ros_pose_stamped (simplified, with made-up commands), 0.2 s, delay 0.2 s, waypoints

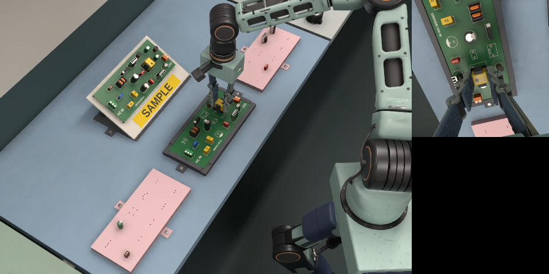R 360 -341 63, 1 0 -100, 83 -56 1, 25. Base. Camera 432 569 1158, -2 -59 -81, -100 4 0
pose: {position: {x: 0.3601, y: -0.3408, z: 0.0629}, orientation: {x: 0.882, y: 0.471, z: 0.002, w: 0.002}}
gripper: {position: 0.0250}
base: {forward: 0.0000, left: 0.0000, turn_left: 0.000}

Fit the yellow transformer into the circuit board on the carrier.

pose: {position: {x: 0.3601, y: -0.3408, z: 0.0469}, orientation: {x: 0.880, y: 0.475, z: -0.001, w: 0.004}}
gripper: {position: 0.0173}
